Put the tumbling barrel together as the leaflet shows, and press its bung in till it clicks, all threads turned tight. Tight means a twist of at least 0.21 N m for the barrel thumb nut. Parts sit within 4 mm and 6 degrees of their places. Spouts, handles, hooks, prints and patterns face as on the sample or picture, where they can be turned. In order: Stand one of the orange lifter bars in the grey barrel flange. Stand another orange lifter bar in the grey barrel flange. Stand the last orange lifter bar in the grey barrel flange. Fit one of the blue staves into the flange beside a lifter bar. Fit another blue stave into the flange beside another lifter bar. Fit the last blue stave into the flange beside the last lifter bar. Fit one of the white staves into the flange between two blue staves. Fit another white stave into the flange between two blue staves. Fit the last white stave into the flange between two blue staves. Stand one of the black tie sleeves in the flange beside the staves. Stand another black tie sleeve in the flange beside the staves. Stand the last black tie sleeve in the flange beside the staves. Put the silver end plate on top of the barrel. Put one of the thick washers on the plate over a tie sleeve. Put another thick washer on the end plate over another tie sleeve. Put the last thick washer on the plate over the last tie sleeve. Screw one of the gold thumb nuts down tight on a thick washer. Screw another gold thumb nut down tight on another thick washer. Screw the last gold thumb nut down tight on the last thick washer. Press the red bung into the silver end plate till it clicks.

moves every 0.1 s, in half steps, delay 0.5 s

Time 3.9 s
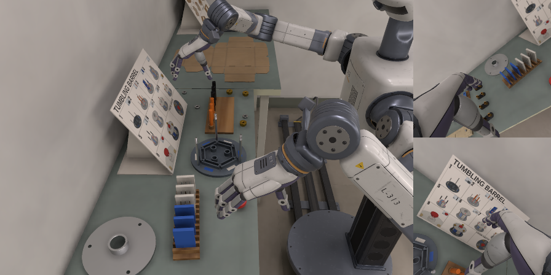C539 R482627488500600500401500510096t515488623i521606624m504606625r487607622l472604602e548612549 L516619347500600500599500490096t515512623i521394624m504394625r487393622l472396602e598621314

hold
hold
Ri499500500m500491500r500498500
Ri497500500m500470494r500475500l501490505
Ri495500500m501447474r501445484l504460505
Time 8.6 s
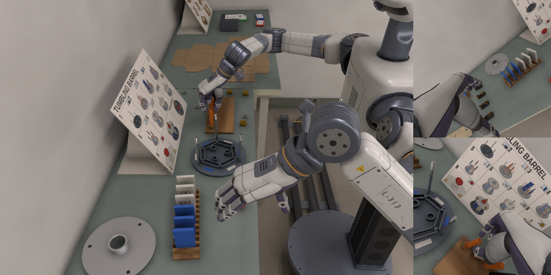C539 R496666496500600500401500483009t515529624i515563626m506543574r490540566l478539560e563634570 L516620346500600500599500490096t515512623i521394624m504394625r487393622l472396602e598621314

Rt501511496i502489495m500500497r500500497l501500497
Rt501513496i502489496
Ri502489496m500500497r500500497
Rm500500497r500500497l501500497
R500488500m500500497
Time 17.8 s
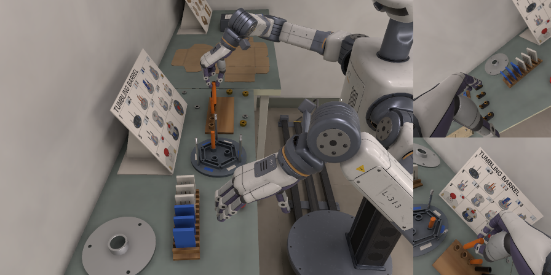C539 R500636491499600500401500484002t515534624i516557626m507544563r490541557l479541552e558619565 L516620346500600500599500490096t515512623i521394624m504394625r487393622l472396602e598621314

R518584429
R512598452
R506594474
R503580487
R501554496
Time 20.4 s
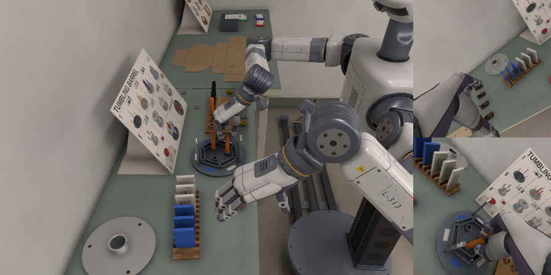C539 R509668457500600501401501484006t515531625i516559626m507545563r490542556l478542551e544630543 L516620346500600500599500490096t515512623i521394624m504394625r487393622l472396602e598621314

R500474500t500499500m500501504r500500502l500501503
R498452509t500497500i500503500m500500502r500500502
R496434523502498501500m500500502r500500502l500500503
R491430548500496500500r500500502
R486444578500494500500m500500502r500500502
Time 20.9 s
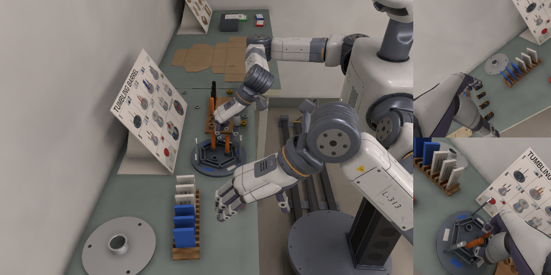C539 R509667457500600501401501484011t515529624i515565626m506544570r490540562l479539556e544630543 L516620346500600500599500490096t515512623i521394624m504394625r487393622l472396602e598621314

R481464602498494499500
R478480612500494500500r500500501
R479494614500492500500
R479502611500492500500
R479508611497492500500
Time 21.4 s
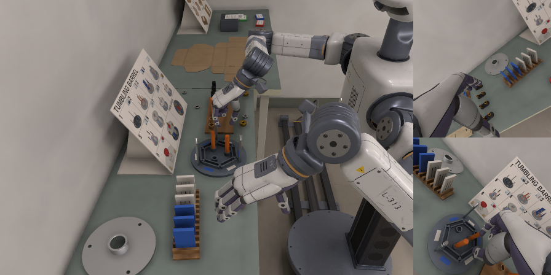C539 R507655463500600501402500482015t515526624i515568626m506544573r490540564l478539559e545625546 L516620346500600500599500490096t515512623i521394624m504394625r487393622l472396602e598622314

R478514612497494500500
R479516608500494500500
R482520598500494500500
R485522576500494500500
R490526552
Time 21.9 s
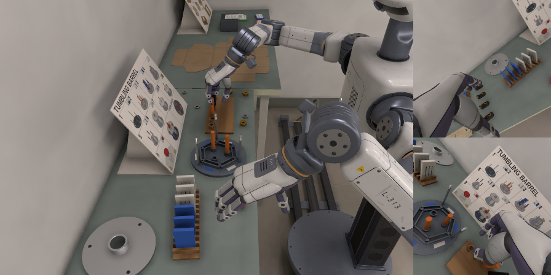C539 R502652493500600500403500476015t515526624i515568626m506544574r490540566l478539559e563625570 L516620346500600500599500490096t515512623i521394624m504394625r487393622l472396602e598622314

R495522527
R498514512
hold
hold
hold
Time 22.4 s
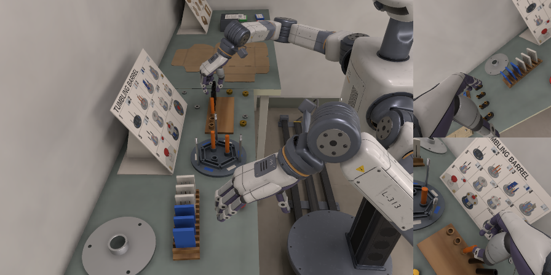C539 R498656514500600500404500471015t515526624i515568626m506544574r490540566l478539559e575628580 L516620346500600500599500490096t515512623i521394624m504394625r487393622l472396602e598622314

R500514500
R500528500
R500538500
R500536500t500505500i500494500
R500532500
R500524500t500505500i500494500
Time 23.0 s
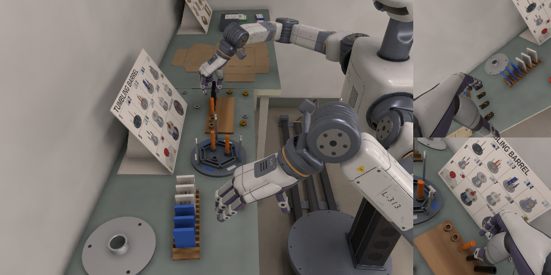C539 R497659516500600500404500471015t515526624i515568626m506544574r490540566l478539559e577629581 L516620346500600500599500490096t515512623i521394624m504394625r487393622l472396602e598622314

Rt500504500i501493500
R500504500t500504500i501494500
Rt500504500i501493500
Rt500501499i500497499
Rt501505498i501493497m500499499
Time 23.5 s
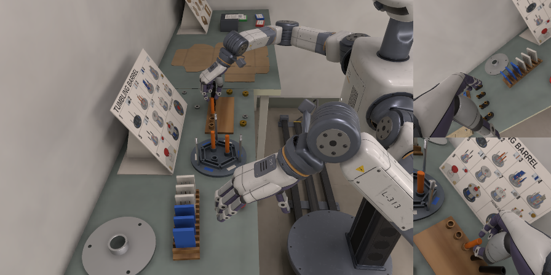C539 R497667516500600500404500471009t515530624i515563626m506544574r490540566l478539559e578632582 L516620346500600500599500490096t515512623i521394624m504394625r487393622l472396602e598622314

Rt501510497i502490496m500500497r500500497l501500498
Rt501513496i502489496
Rm500500497l501501497
Rm500500497r500500497
R501488498m500500497l500500498
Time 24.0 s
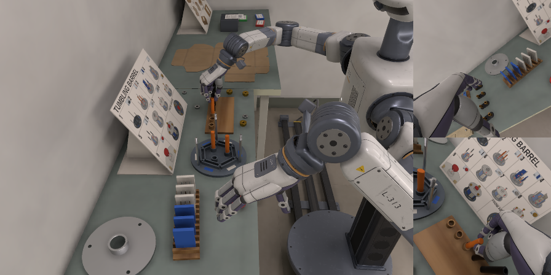C539 R497668516500600500404500471004t515532625i516558626m506544574r490540566l478539559e578632582 L516620346500600500599500490096t515512623i521394624m504394625r487393622l472396602e598622314

R500470500t501507498i501492497m500500497r500500497l500500498
R500444494t501504499i500495499m500500497r500500497l500500498
R499422489m500500497r499501498l500501498
R501408472t501505499
R500404450r499502500
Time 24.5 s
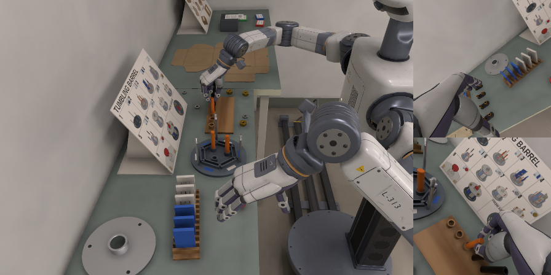C539 R497668516500600500404500471002t515533624i516557625m506544570r491540562l479540556e578632582 L516620346500600500599500490096t515512623i521394624m504394625r487393622l472396602e598622314

R500414426
R500428411
R499442399
R500454395
R500464389i501495498m500500501l500500501
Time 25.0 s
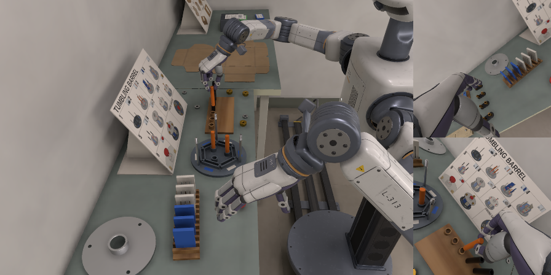C539 R497649511500600500404500471004t515532624i516557626m507544566r490541559l478541553e572625578 L516620346500600500599500490096t515512623i521394624m504394625r487393622l472396602e598622314

R501472388
R501482385
R501494385
R500516389
R499542399
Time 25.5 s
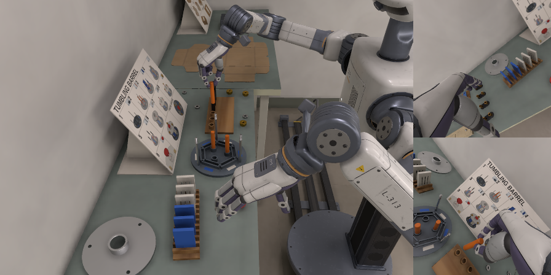C539 R497635487500600500404500471004t515532624i516557626m507544566r490542559l478541553e556617563 L516620346500600500599500490096t515512623i521394624m504394625r487393622l472396602e598621314

R499570418
R499592439
R500600463
R501596480
R502578491
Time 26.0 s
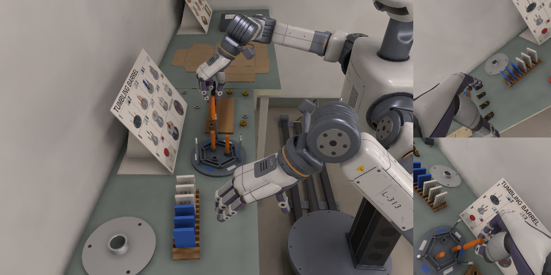C539 R497634462500600500404500471004t515532624i516557626m507544567r490542559l478541554e546613546 L516620346500600500599500490096t515512623i521394624m504394625r487393622l472396602e598621314

R501554498
R500532500
hold
hold
hold
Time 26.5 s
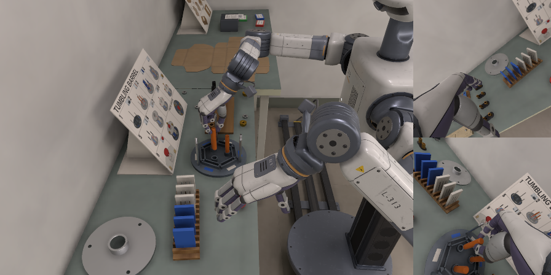C539 R497656450500600500404500471004t515532624i516557626m507544567r490542559l478541554e542622537 L516620346500600500599500490096t515512623i521394624m504394625r487393622l472396602e598622314

R499504502
R496508502500500503500
R496518502
R500522500
R500526500
R500522500
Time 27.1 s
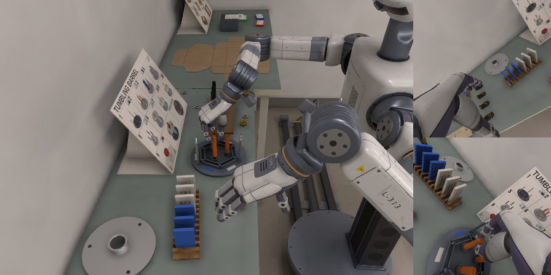C539 R497662450500600500404500471004t515532624i516557626m507544567r490542559l478541554e542626537 L516620346500600500599500490096t515512623i521394624m504394625r487393622l472396602e598622314

R500516500
R500506500
hold
hold
Lm500501500
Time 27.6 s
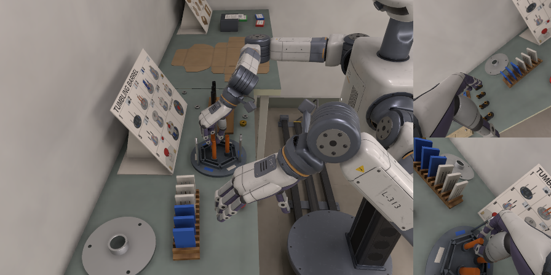C539 R497667450499600500404499471004t515532624i516557626m507544567r490542559l478541554e542628538 L516620346500600500599500490096t515512623i521394624m504394625r487393622l472396602e598622314

Li498500500m500515500r500508501l500501501
Li496500500m500547485r500538496l502520507
Li495500500m501555465r502563471l505552499
Lm502543453r502555450l507563472
Li498500500m502519463r502529451l505543452
Lr501506472
Ll500500481
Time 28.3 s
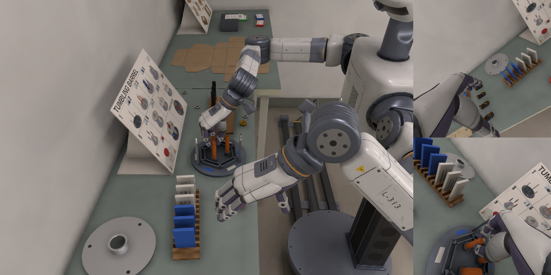C539 R497668450499600500404499471004t515532624i516557626m507544567r490542559l478541554e542629538 L516620346500600500599500490096t515512623i520394624m504403625r487398622l472397603e598622314

Lr501499497
Rt501503499i500498499 Lr500500498l501500498
Rt500499500i500499500
Rt500498500i500502500 Lr500500499
Rt500496500i500504500
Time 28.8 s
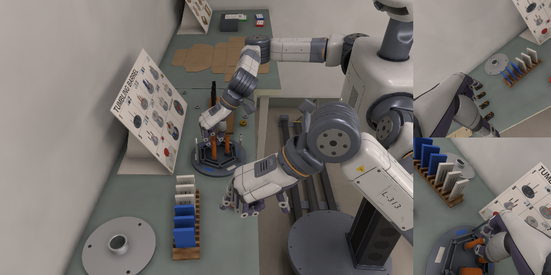C539 R497668450499600500404499471004t515532624i516557626m507544567r490542559l478541554e542629538 L516620346500600500599500490072t515512623i516395624m506456576r489460570l478462565e598622314

hold
Ri499505500m500500501r500500501
Rt500501500m500499503r500499503l500500502
Rt500501500m500499505r500499505
R500490500t500499500i500503500m500500505 L496504505t500489501i499511501
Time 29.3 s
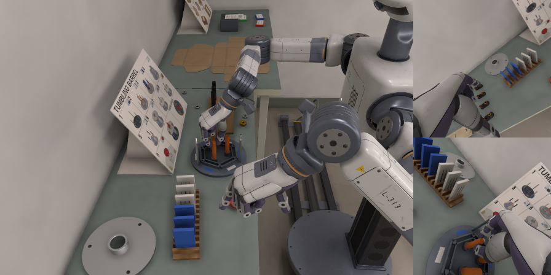C539 R497668450499600500404499471006t515531624i516558626m507544567r490542559l478541554e542629538 L516620346500600500599500490072t515512623i516395624m506457575r490460566l479461560e598622314

R500472500t500499500i500502500m500499503r500499503l500500502 L488510511t500488501
R504454511m500500502r500500502 L480518520503498500500t500487501i500513501
R509442529500502500500m500500502 L475522523i500502500
R520442557500506500500r500500501e516476543 L470524529506496500500t500486501i501515501m500500498r500500499l500500498
R531450581501510498500l501499501 L465528535506496500500t500495500i500505500m500500499r500499500l500500499
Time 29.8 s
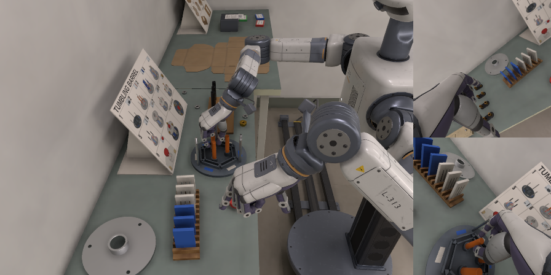C539 R497668450499600500404499471010t515529624i515564626m507543571r490541563l478541556e542629538 L516620346500600500599500490072t515512623i516395624m506457575r490460566l479461560e598621314

R536464599500512497500 L461532540506496500500t501485500i501515500m500500499r500500499
R537472605498512499500 L458536543504496501500t502467494i502531494m500500497r500500497l500499498
R538480606500512500500l501499501 L457536542506496502500t500503500i500497500m500500501r500500501l500500501
R538486606501512498500 L459536542506496502500i499487500r500500501
R538486606501512498500 L458534540507496501500
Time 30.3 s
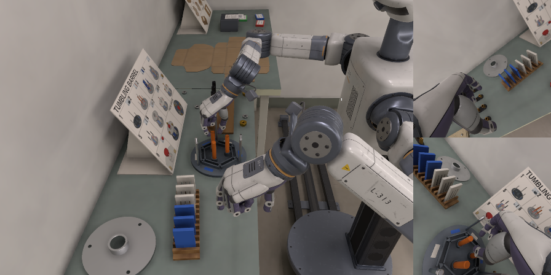C539 R499657455499600500404499473011t515528624i515566626m507543574r490541565l478541557e544624542 L511624350500600502600500491048t515496625i515409626m506457574r490460566l479461560e599615314

R540486607501512498500 L457536542506496500500
R539488609500512500500 L457536542506496500500
R539488609500512500500 L457536542506496502500
R540488607501512498500 L458536540506496502500
R540486605501510498500 L459536539507496501500
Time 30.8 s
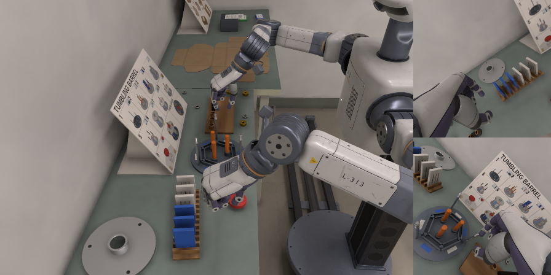C539 R508651480499600500402499483012t515528624i515566626m507543574r490540566l479539559e556621563 L501632361500600506600500495031t516484625i515421626m506457573r490460566l479461559e597600317

R538488606501512498500 L460538537
R537488608500512500500 L462538536506496500500
R540490607500512500500 L465536535
R540492607500512500500 L468536531504496501500
R538496601501512498500 L472534526504498501500
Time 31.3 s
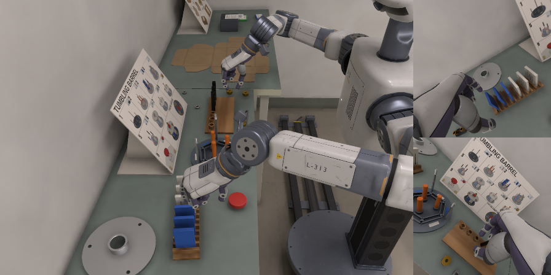C539 R518647507499600500400499493012t515528624i515566626m507543574r490540566l479539559e577621582 L490641371500599511600501498044t515493625i515413625m506457574r490460566l479461560e587588323

R533500594501510498500 L478530520
R527508573500508500500 L483526514
R518516552500506500500 L488524511503498500500
R511518530500504500500 L492518506
L495510503
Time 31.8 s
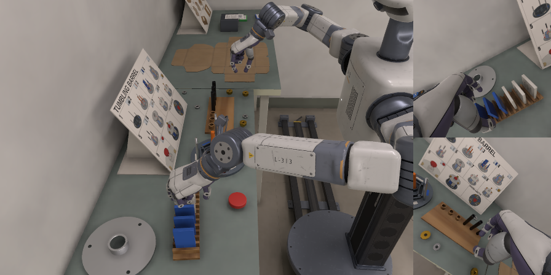C539 R527645533499600500400499503012t515528624i515566626m507543574r490540566l479539559e605621593 L481650380500599515600500501044t515493625i515413625m506457574r490460566l479461560e575584331

hold
hold
hold
L500508503484500500500
L499518504472500499500
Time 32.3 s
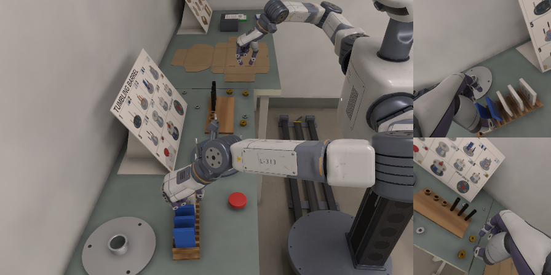C539 R533647550499600500400499509012t515528624i515566626m507543574r490540566l479539559e623621595 L477657384500598518600500502044t515493625i515413625m506457574r490460566l479461560e569584334

L499530507472500499500
L498538506479500500500t500497499i500506500
L500540500
L500532500t500496500
L501518498t499495500i500505500
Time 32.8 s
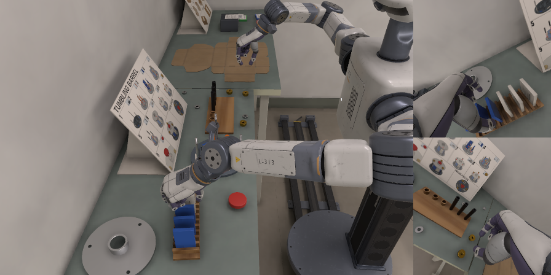C539 R533647550499600500400499510012t515528624i515566626m507543574r490540566l479539559e623621595 L477658384500599512600500502044t515493625i515413625m506457574r490460566l479461560e566581338

Li500505500
Li500505500
Lt500496500i500505500
Lt501497500i501503500
Lt501491499i501508499m500500497r500500498l500499498
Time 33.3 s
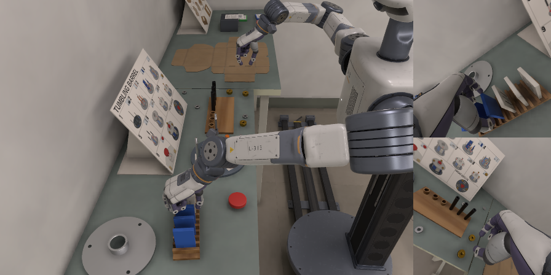C539 R533647550499600500400499510012t515528624i515566626m507543574r490540566l479539559e623621595 L476666384500600500600500502037t515490624i515419625m506457574r490460566l479461560e562580343

Lt501486499i501513498r500500497l501500497
Li501514498m500500497l501499497
Lt501485498i501516497m500500497r500500497l501499497
L500488500t501485498m500500497r500500497
L500466500t501484498m500500497l500500498
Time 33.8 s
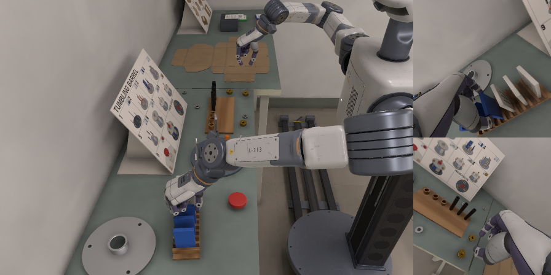C539 R533647550499600500400499510012t515528624i515566626m507543574r490540566l479539559e623621595 L477667384500600500600500502032t515487624i515423625m506457574r490460566l479461560e562580343

L499438502m500500497r500500497l500500498
L499416502
L502398504500502500500m500500497r500499497l500499498
L506388508500504500500
L515398523500514500500t500484498m500500497l500499498
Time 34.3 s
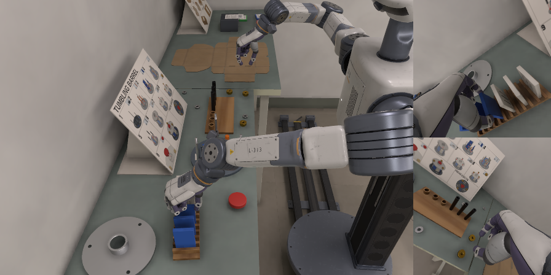C539 R533647550499600500400499510012t515528624i515566626m507543574r490540566l479539559e623621595 L476665384500600500600500502031t515486625i514424625m506456569r490460561l479460555e563579342

L523426544498526499500m500499498r499499498
L530460560498536499500
L534484568500542500500
L535498569501544498500m500499499r500498499
L537506568501542498500
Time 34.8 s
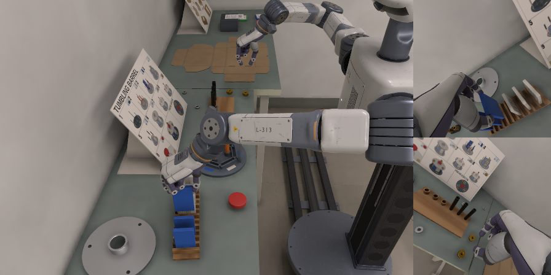C539 R533647550499600500400499510012t515528624i515566626m507543574r490540566l479539559e623621595 L477646385499600500600501501031t515486625i514424625m506456565r491459558l479459553e569574342

L537506568501542498500
L537506568500542500500
L535504569500542500500
L537504568500542500500
L538504569501542498500
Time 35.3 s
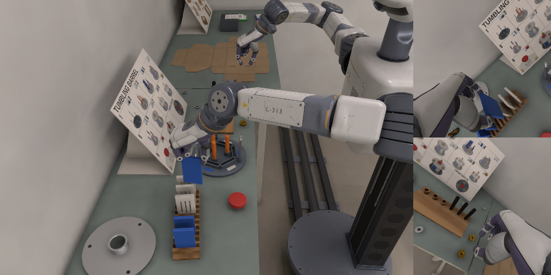C539 R533647550499600500400499510012t515528624i515566626m507543574r490540566l479539559e623621595 L484635399500600499596500472031t514486625i514424625m506455563r490458556l478459551e571573340

L537504568501542498500
L535504569501542498500
L535504569500542500500
L537504568500542500500
L537504568501542498500
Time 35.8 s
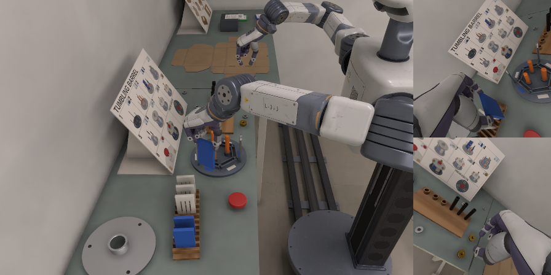C539 R533647550499600500400499510012t515528624i515566626m507543574r490540566l479539559e623621595 L493636416500600499580500440031t514486625i514424625m506455563r490457556l478459551e568576341

L535504567501540498500
L535506569501542498500
L535508569502542501500
L535514569502542501500
L532534561500538500500
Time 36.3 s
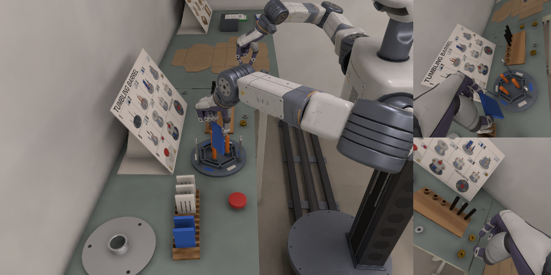C539 R533647550499600500400499510012t515528624i515566626m507543574r490540566l479539559e623621595 L503637434500600499550499414031t514486625i514424625m506455563r490457556l478459551e559578347

L528568550500532497500
L518588534501520498500
L508592515501510498500
L503574503
L501552498
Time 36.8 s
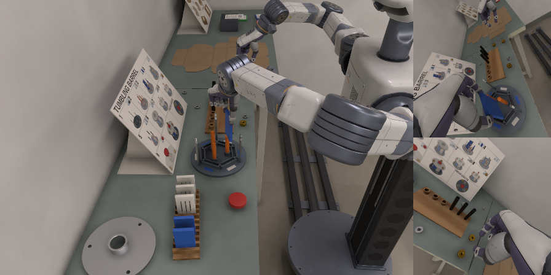C539 R533647550499600500400499510012t515528624i515566626m507543574r490540566l479539559e623621595 L511640451499600499517500402031t514486625i514424625m506455563r490457556l478459551e549582356

L500528500
L500512500
hold
hold
hold
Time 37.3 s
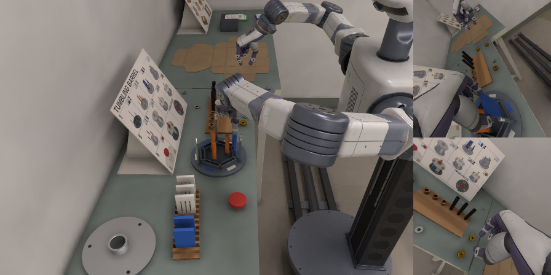C539 R533647550499600500400499510012t515528624i515566626m507543574r490540566l479539559e623621595 L515658457500600499504499400031t514486625i514424625m506455563r490457556l478459551e542589360

L497500503
L496504505500498497500
L496514505
L499522502
L500524500
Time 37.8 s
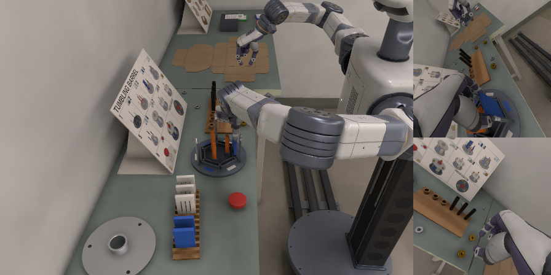C539 R533647550499600500400499510012t515528624i515566626m507543574r490540566l479539559e623621595 L515661457500600500505500400031t514486625i514424625m506455563r490457556l478459551e542590360

L500522500
L500514500
L500506500
hold
hold
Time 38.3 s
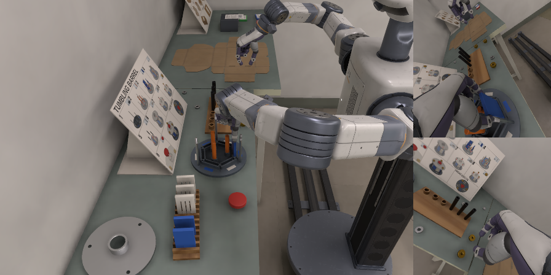C539 R533647550499600500400499510012t515528624i515566626m507543574r490540566l479539559e623621595 L514664458502600499505499400031t514486625i514424625m506455563r490457556l478459551e541592361

Lt500492499i501508499
Lt501500500i500501500
Lt500502500i500498500
Lt500504500i500496500
Lt500504500i500494500m500501503r500501502l500501502
Lm500501506r500503503l500501504
Lt501500500r500501505l500501503
Li501499500m500500506r500501503l501501505
L500490500t501501500i501498500m500500506r500499505
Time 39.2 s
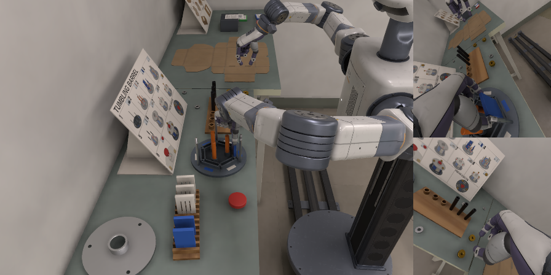C539 R533647550499600500400499510012t515528624i515566626m507543574r490540566l479539559e623621595 L514667458501600499505499400034t515488625i514422625m506455563r490457556l478459551e540593361

L500472500t500501500m500501505r500501505l501501504
L495460488500494500500t500503500i500497500r500501505l500500502
L486460467500482500500
L476470445500470500500i500498500m500500501l500500501
L469480432500464500500
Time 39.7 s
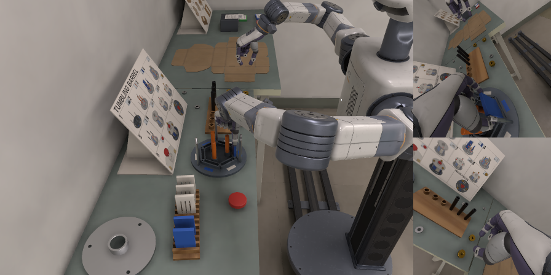C539 R533647550499600500400499510012t515528624i515566626m507543574r490540566l479539559e623621595 L514667458502600499505499400039t515490625i515417625m506456570r490459561l478460556e540592361

L467488427500462500500
L467494427499460502500
L467496427499460502500
L466498426499460502500
L466498426500462500500
